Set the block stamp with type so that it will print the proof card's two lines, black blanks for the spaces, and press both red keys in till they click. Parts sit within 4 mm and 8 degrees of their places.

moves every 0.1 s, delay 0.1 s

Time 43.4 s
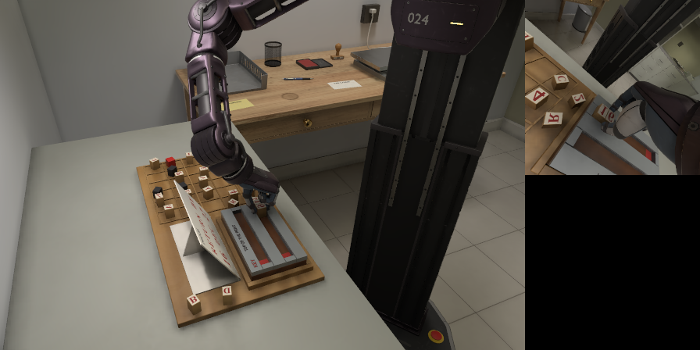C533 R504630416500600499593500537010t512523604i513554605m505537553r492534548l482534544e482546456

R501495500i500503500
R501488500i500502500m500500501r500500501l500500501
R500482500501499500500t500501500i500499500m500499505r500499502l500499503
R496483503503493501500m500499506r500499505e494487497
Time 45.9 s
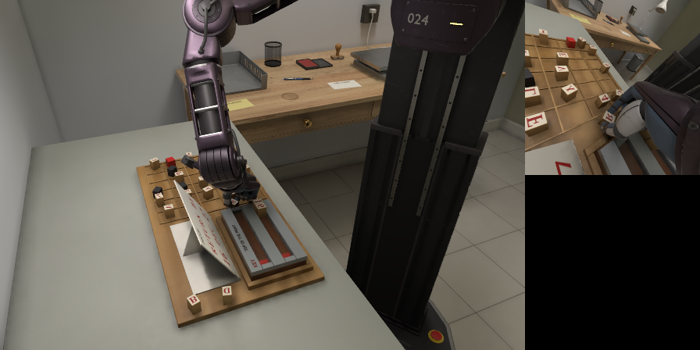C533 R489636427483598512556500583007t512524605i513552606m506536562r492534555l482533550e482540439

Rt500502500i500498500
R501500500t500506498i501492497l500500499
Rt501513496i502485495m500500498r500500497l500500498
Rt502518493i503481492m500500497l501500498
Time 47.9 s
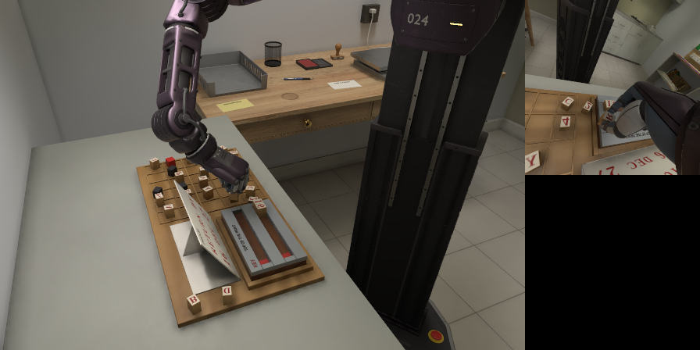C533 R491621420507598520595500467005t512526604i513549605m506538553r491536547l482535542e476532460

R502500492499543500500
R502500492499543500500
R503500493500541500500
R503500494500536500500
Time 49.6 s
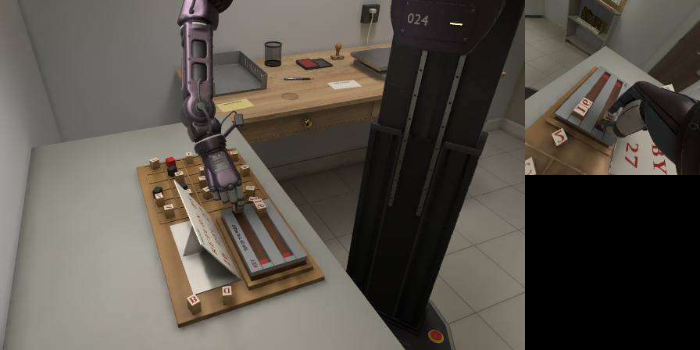C533 R492627414520598506535499406005t513526605i513549605m506538553r491536547l482535542e478533473

R501510502
R500506502
R500503501
hold
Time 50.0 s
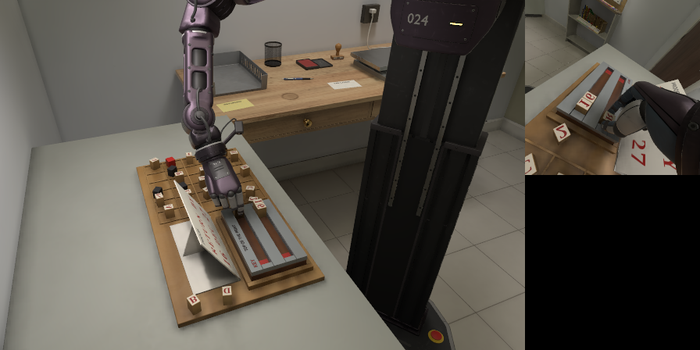C533 R492630415520598506535499406005t513526605i513549605m506538553r491536547l482535542e479535472

hold
Rt502514495i502487495
R501501500501500500500t501505499i501495499
Rt500499500i500501500
Rt500497500i500503500
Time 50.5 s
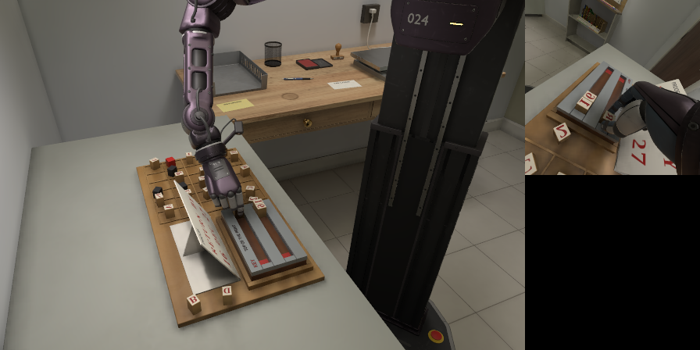C533 R492630415520598507535500406007t513525605i513550606m506538553r491536547l482535542e479535472

R501499500t500495500i499504500
R501495500t500495500i499507500m500498503r500500503l500499503
R501487500t500498500i500505500m500497504r500499503
R499482501500501501500t500498500i500505500m500499504r500498506l501498505
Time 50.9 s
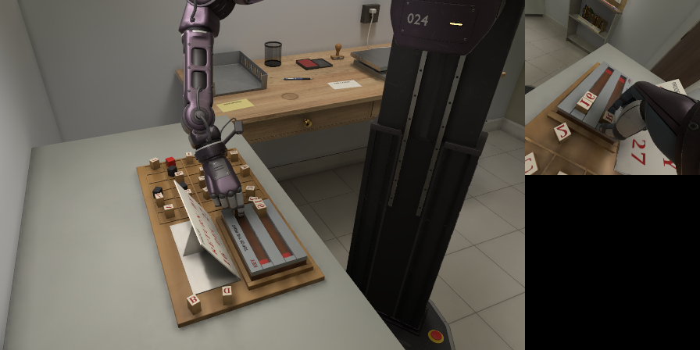C533 R492628415520598507535500406014t513520605i513557606m506536555r491535549l482534545e478534473

R492484510500504502500m500500505r500500504l500499502
R482489521499507503500m499500505r500500503l501498503
R466495531499512504500m499500504r500500502
R453498537498516506500m500500502
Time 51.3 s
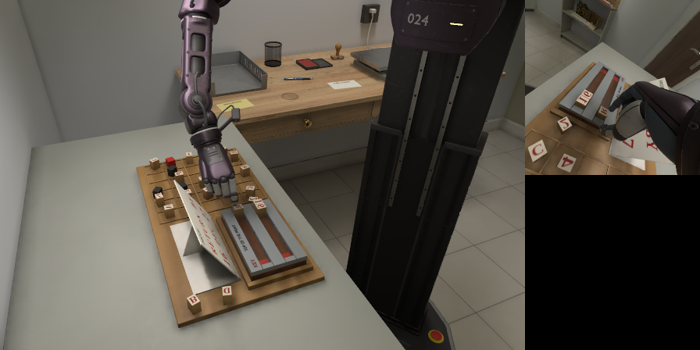C533 R485624422517599505526500404016t513519605i513560606m505536561r491534554l482532548e479529481

R445499537499519507500m500501501r500500502l500500501
R442499534499519507500m500501501
R441499528500519507500r500500501l500501501
R440500524500518508500
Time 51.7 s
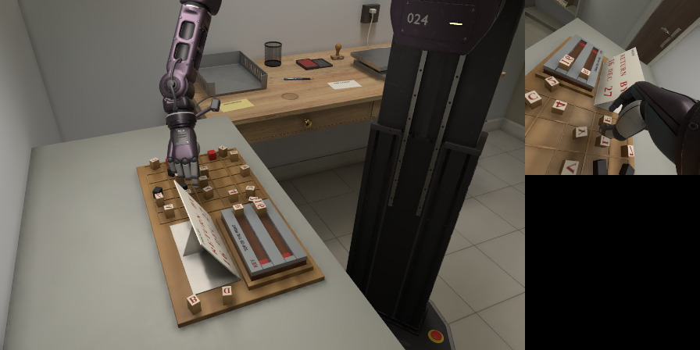C533 R462624435509600500501500400017t513519605i513560606m505537562r492534555l482532549e482527488

R444504518500517507500
R451508512500514506500
R467508505501509504500
R482505500501505503500
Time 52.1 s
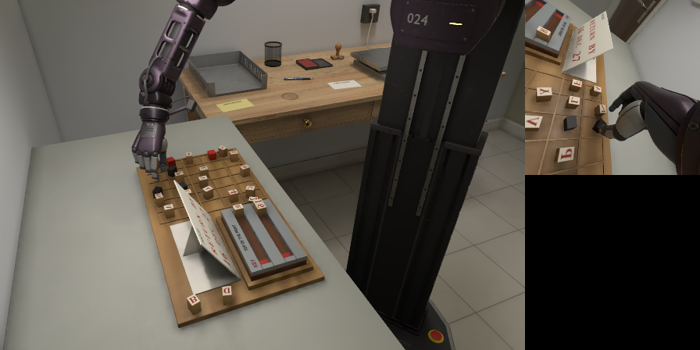C533 R443626442501600500482500402017t513519605i513560606m505537562r492534555l482533550e482532486

R494501498
R499500499500501501500
hold
hold
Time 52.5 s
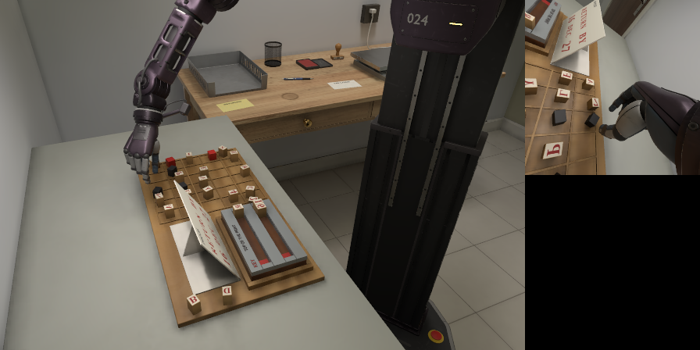C533 R441627441500600500480500402017t513519605i513560606m505537562r492534555l482533550e482533485

hold
R503507498
R504514497501500499500
R505519497
R503518498
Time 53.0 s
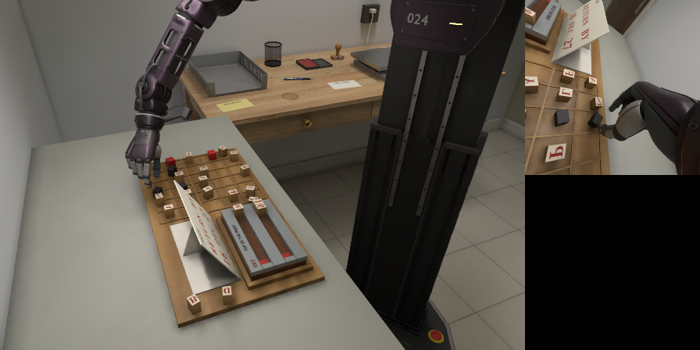C533 R442631441501600501480501402017t513519605i513560606m505537562r492534555l482533550e482536482

R503515499
R502510499t500505500i500493500
R501505500
R501503500t499505500i500492500
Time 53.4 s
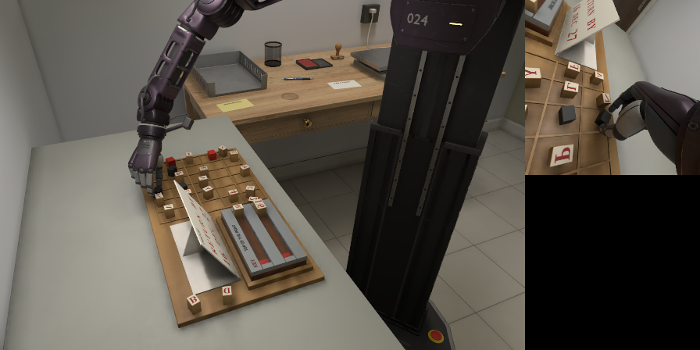C533 R442636440501600501480501402011t513523605i513555606m505537562r492534555l482533550e483541480

Rt499505500i500496499
Rt500503499i501494498
Rt501510497i502488496m500500498r500500498l500500499
Rt502516495i503483494m500500497l501500498
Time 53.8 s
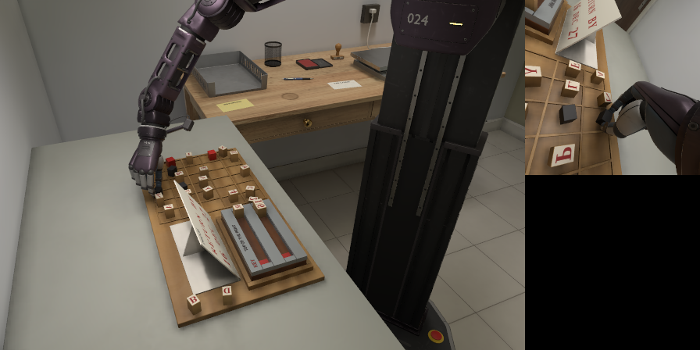C533 R442636440501600501480501402009t512524605i513552605m505537562r492534555l482533550e483541480

Rt502518494i503482494r500500497
R501496499t503519493i503482493m500500497l501500498
R501492499r500500498l501500498
R501484500t502518494m500500497r500500498l500500498
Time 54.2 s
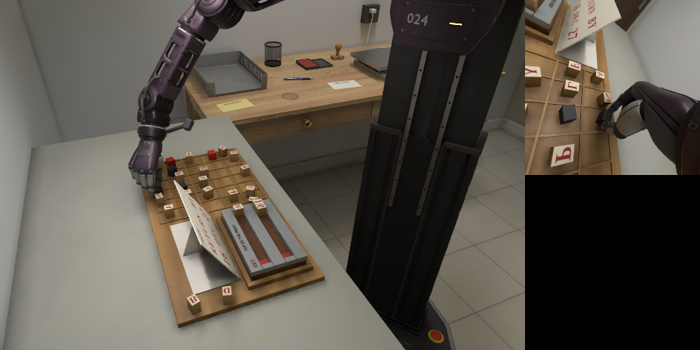C533 R442635440501600501480501402007t513525604i514552606m505537558r492534552l483533547e482540480

R501477500r500500498l500500498
R505472497500495500500
R514471494500488500500m500500498r500500498l500500498
R526474488500477500500
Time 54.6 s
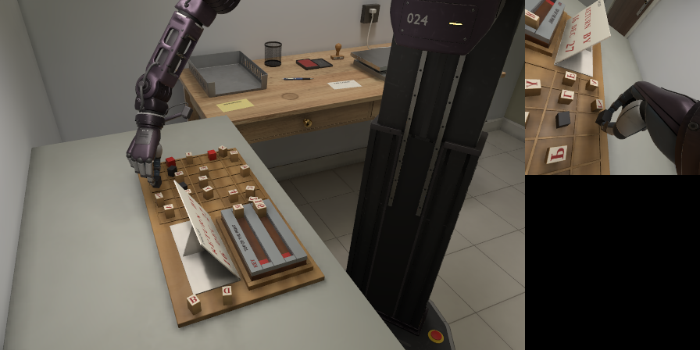C533 R444626439500600501487501401007t513525604i514551606m505537556r492534550l482533545e481531485

R536477483500466500500
R543483480500459500500t503517494m500500498r500501498l500501499
R546490479500457499500
R547497479500456499500e495502484
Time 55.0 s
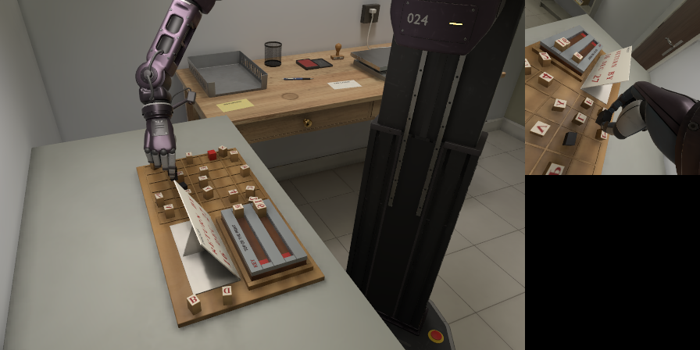C533 R459619433499600501536501407007t513524604i514551606m505537553r492535548l482534543e480527485

R547500478500456499500e494505478
R546500478500456500500
R547500478500457499500
R547500479500457499500
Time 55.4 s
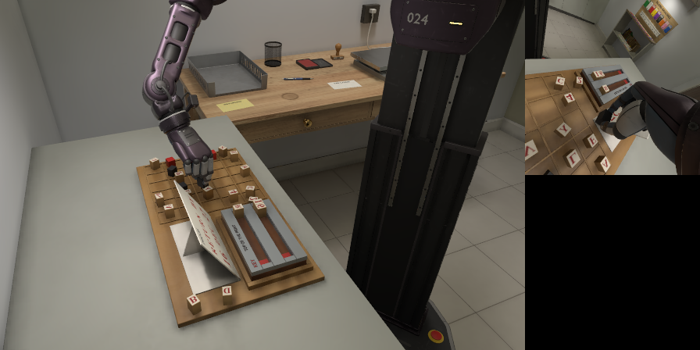C533 R476619424499600500582501442007t513524604i514551606m505537553r492535548l482534543e478529477

R547499479500457500500
R546500479500456500500
R545502479501457500500
R543506480501460500500t503518494m500501499r500501499l500501500
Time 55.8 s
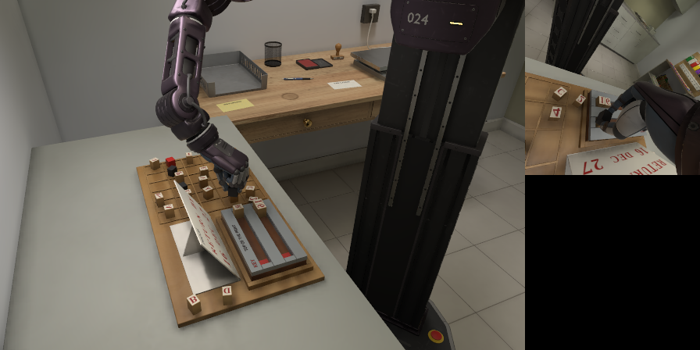C533 R494619416499600500600501498007t513524604i514551606m505537553r492535548l482534543e477533463

R539509482500465500500e504511456
R529509487500474500500
R518506492500484500500
R509503497500492500500
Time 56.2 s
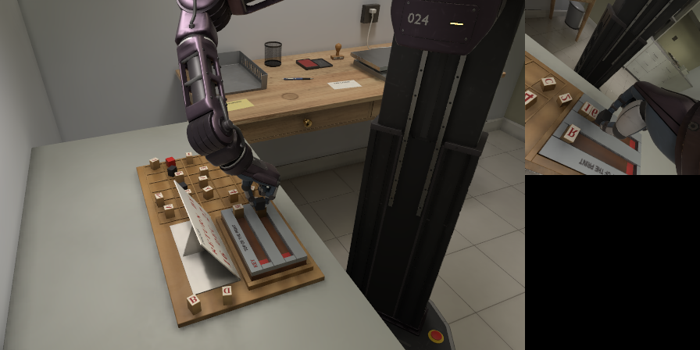C533 R506623410499600500594501535008t514524604i514551606m505538552r492536547l482535543e478536449

hold
hold
hold
hold
R503500500500501499500
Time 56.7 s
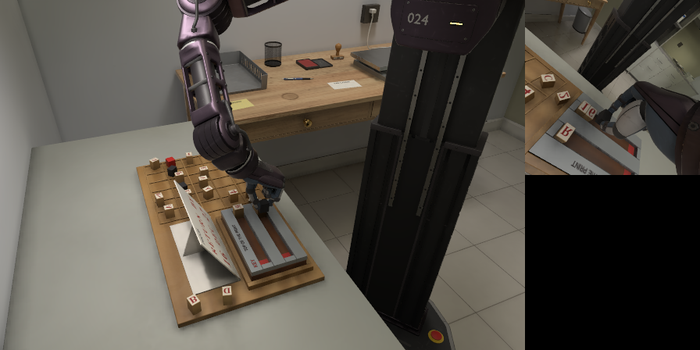C533 R506623410499600500593501538008t514524604i514551606m505538552r492536547l482535543e479537448

R504502500
R503507500
R502512500
R501515501
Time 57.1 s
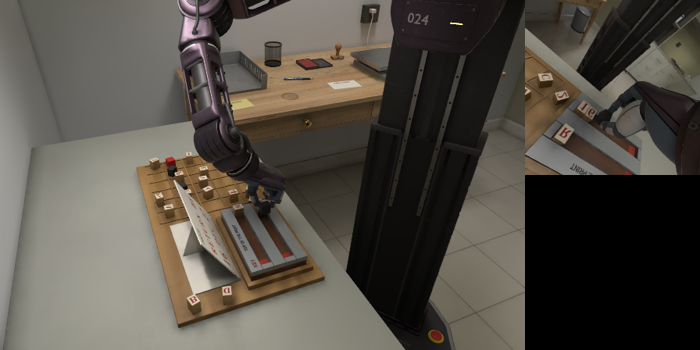C533 R507626410500600500593500537008t514524604i514551606m505538552r492536547l482535543e479539447

R501514501
R500510503
R499506503
R500503503
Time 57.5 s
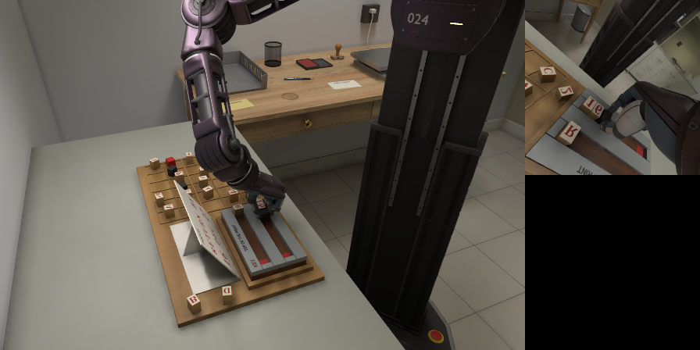C533 R507630411500600500593500537008t514524604i514551606m505538552r492536547l482535543e480541447

hold
hold
hold
R501500500t501509498i501491497
Rt500499500i500499500
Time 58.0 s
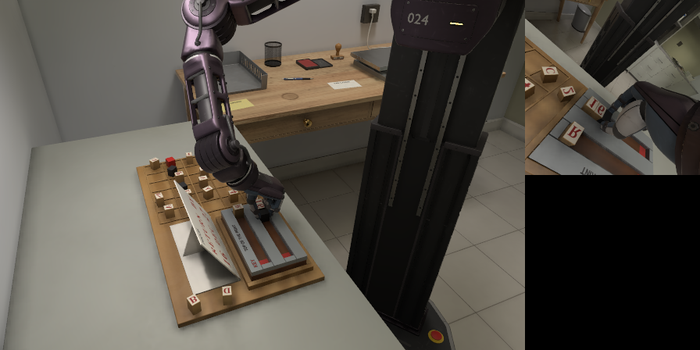C533 R507630411500600500593500537008t514524604i514551606m505538552r492536547l482535543e480541447

Rt500498500i500502500
Rt500496500i500504500
R501498500t500495500i500508500m500499502r500500501l500500501
R501495500t499496500i499508500m500498506r500499505l500499503
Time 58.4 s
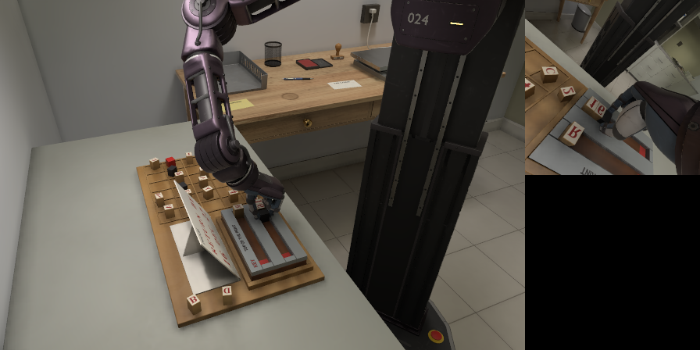C533 R507630411500600500593500537013t514520604i514554606m505538552r492536547l482535543e480541447

R501488500t499500500i499505500m500499507r500499504
R500483502i499501500m500499506l501499504
R497483512i499499500m500500504r500498503l500500503
R493488526500501500500m500500503
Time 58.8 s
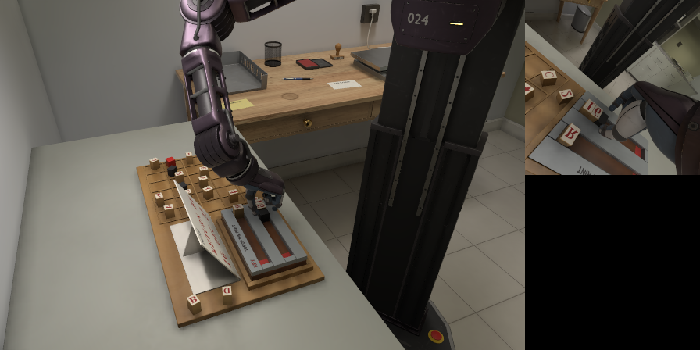C533 R507626412500600500593500537017t513519604i513560606m505536560r492535551l482533547e479538450

R487494545500502500500r500499503
R483497558500503500500r500501502l501499502
R481499566
R481500566500503500500
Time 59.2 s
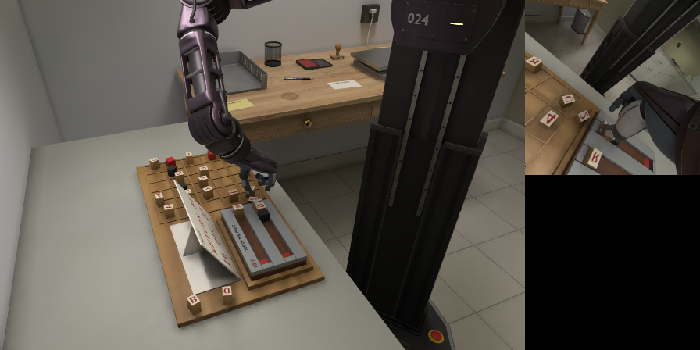C533 R501623430500600499594500534016t513519604i512560606m505536562r492533555l482533549e477532468

R481500566501503500500
R481500565501503500500
R481499566501503500500
R481500564500503500500
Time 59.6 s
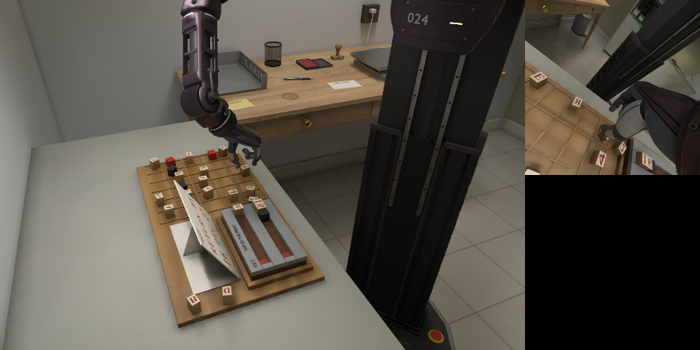C533 R494624456500600500595500531016t513519604i512560606m505536562r492534555l482533550e480526486

R483504558500502500500
R486508548500502500500
R491507532
R495504517
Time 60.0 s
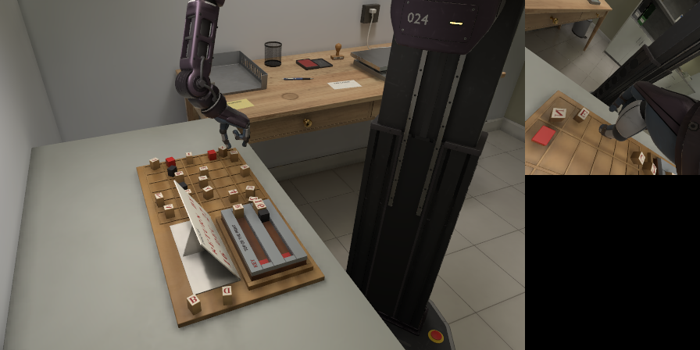C533 R487626478501600499596500527016t513519604i512560606m505536562r492534555l482533550e483523493

R498502506
hold
hold
hold
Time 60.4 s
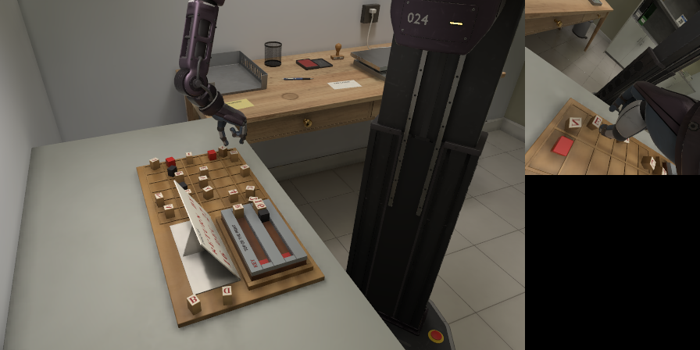C533 R486627480501600499596500527016t513519604i512560606m505536562r492534555l482533550e483523493

hold
hold
R501499498
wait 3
R501507500
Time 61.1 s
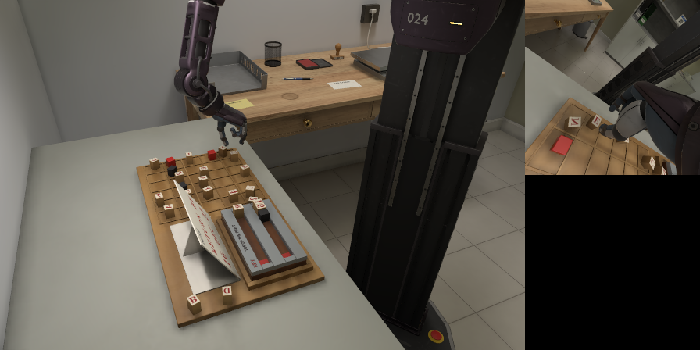C533 R486626480501600499596500527016t513519604i512560606m505536562r492534555l482533550e483523493

R500514502501500501500
R500519502
R500518502
R501515500
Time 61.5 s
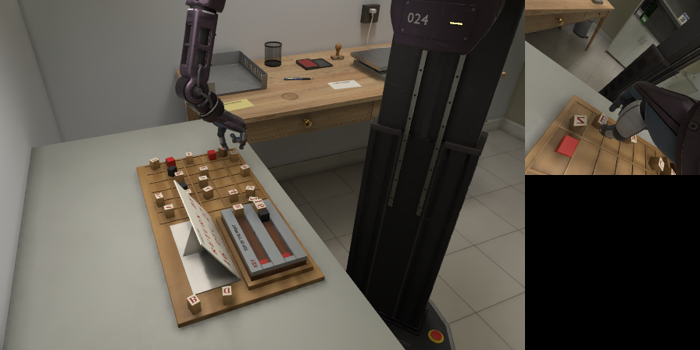C533 R486633481500600500596500527016t513519604i512560606m505536562r492534555l482533550e482528489

R501510500t499505500i500493500
R501506499
Rt500505500i501493500
Rt500504500
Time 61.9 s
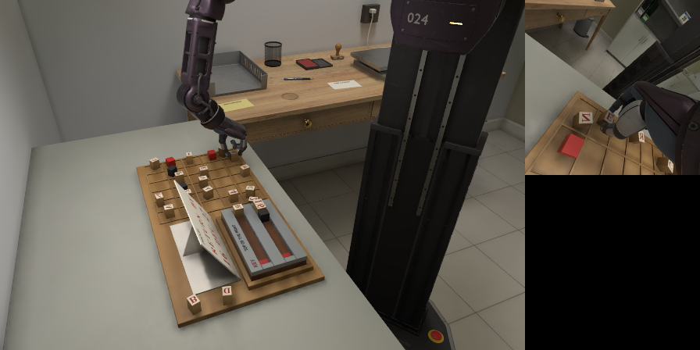C533 R486636481500600500596500527009t512523605i513554606m505536562r492534555l482533550e482531487

Rt501503499i501494498
R500500500t501510497i502487496m500500498r500500499l500500498
Rt502516494i503482493m500500497r500500497
Rt502518494i503483493
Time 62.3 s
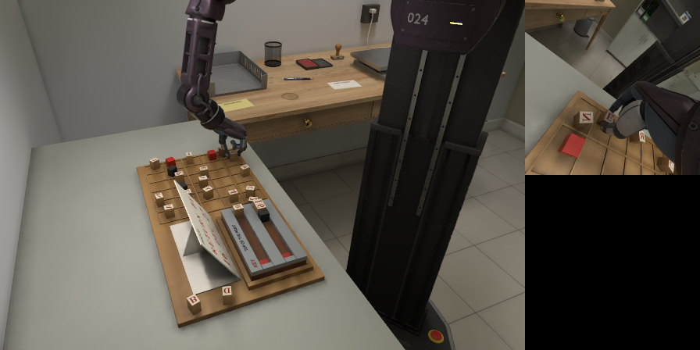C533 R486636481500600500596500527007t513524604i514552605m505536560r492534554l482533549e482531487

R501497499t502518494i503482493m500500497r500500498l501500498
R501492499r500500498
R501484499m500500497r500500498l501500498
R501476499r500500498l500500498
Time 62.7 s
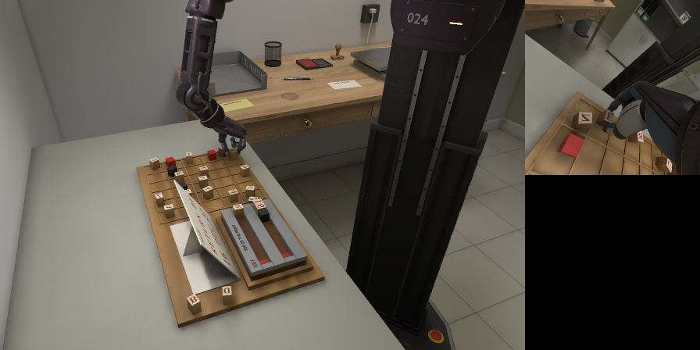C533 R486633481500600500596500527007t512525604i516551605m505536557r492534551l483533547e482528489

R502472493
R503472480t504518494m500500498r499500498l500500498
R506478463500499500500
R507486445500498499500
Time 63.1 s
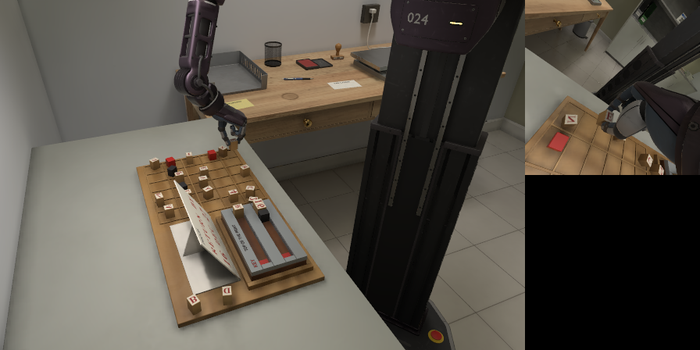C533 R487623474499600500596501528007t512525604i517551606m505536555r492534549l482533544e483522493

R509493435500497499500t505518494m500501498r500501499l500501499e489512470
R509497431500497500500e487514460
R509499431500497500500
R509500431500497500500
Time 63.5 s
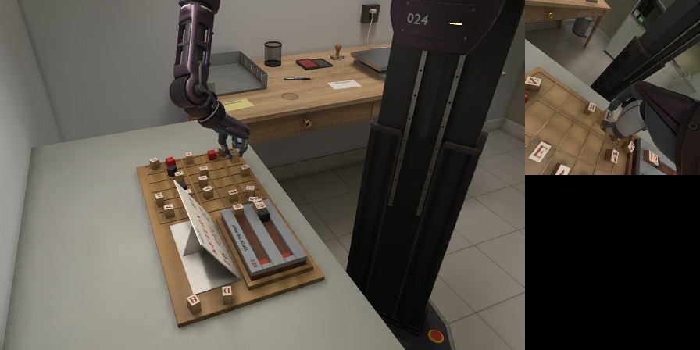C533 R490621449500600500595500532007t514525604i517551606m505537553r492534548l482534543e478527479

R509500431500497500500
R509500431500497500500r500501499l500501499
R510500436499497500500
R509501443499497500500
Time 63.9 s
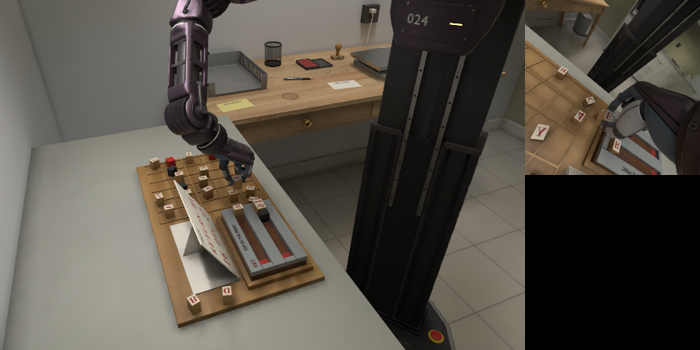C533 R493622422500600501593500536007t514525604i517551606m505537553r492535547l482535543e477534459

R506501458
R504502475
R502502489
Rt505518494r500501500
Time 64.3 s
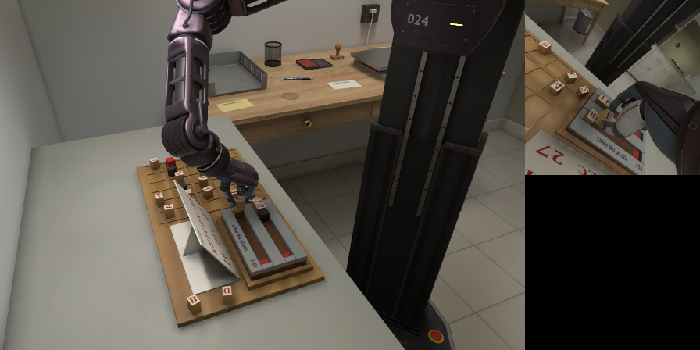C533 R494622410500600500593500537007t514525604i517551606m505537553r492535547l482535543e478537448

hold
hold
hold
hold
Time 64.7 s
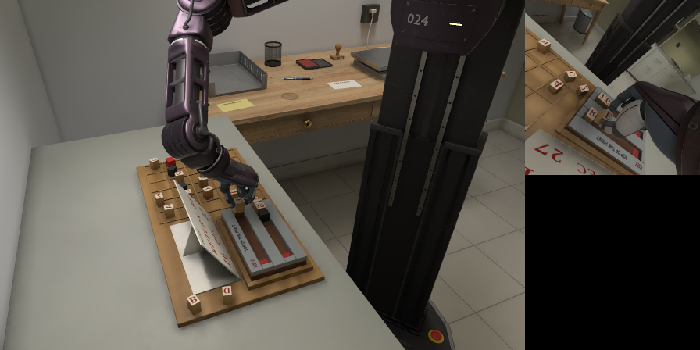C533 R494623410500600500593500537008t517524604i516551606m505537553r492536547l482535543e478537448

R501499501
R501499502
hold
hold
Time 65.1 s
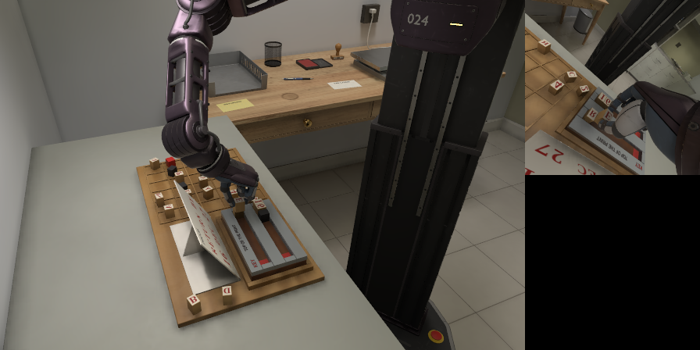C533 R494622410500600500593500537008t517524604i516551606m505537553r492536547l482535543e478536449

Rt501518494
hold
R502500499499499499500
R503501498496497498500
R504505498494496498500
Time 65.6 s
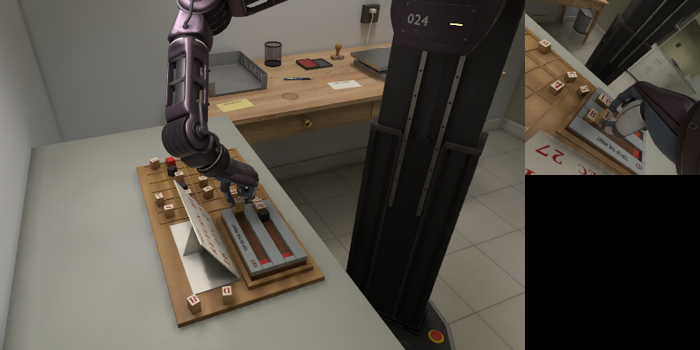C533 R494623410501600499593500538008t517524604i516551606m505537553r492536547l482535543e478537449

R503510499
R502514500
R501515500
R500512502
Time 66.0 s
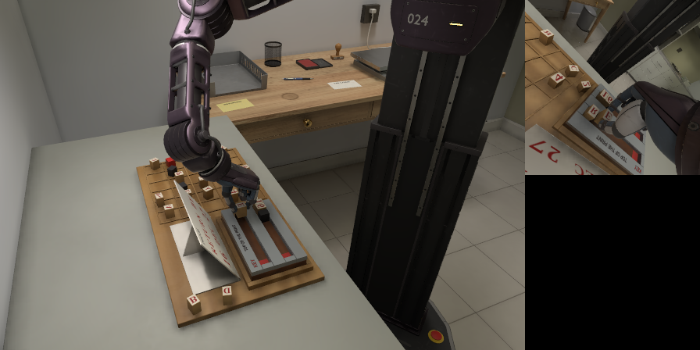C533 R495627410502600494591500541008t517524604i516551606m505537553r492536547l482535543e480540448

R500508504
R500504504
Rt500518494
hold
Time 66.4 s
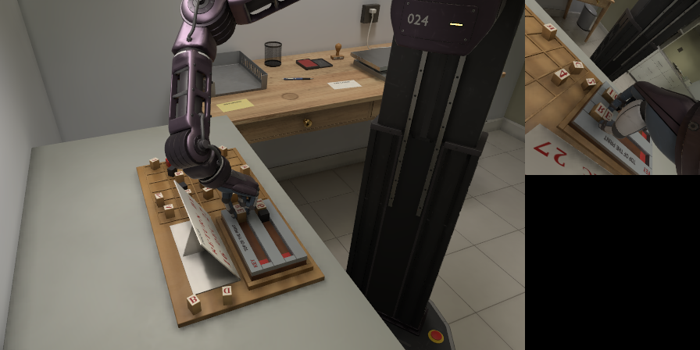C533 R494630411502600494591500541008t517524604i516551606m505537553r492536547l482535543e480541448

hold
R501500500t500509498i499490497
Rt501500500i500499500
Rt501498500i501502500
